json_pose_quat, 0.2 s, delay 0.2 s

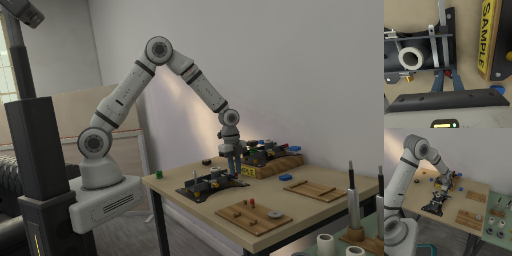R 456 -331 57, 0 0 -100, 92 -39 0, 20. Base. Camera -552 -961 417, 77 63 -13, 61 -78 -14
{"arm": {"position": [0.456, -0.331, 0.057], "rotation": [0.002, 0.832, 0.554, 0.000], "gripper": 0.020}, "base": [0.000, 0.000, 0.000]}

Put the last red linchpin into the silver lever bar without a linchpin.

{"arm": {"position": [0.452, -0.335, 0.072], "rotation": [0.001, 0.825, 0.565, 0.000], "gripper": 0.028}}
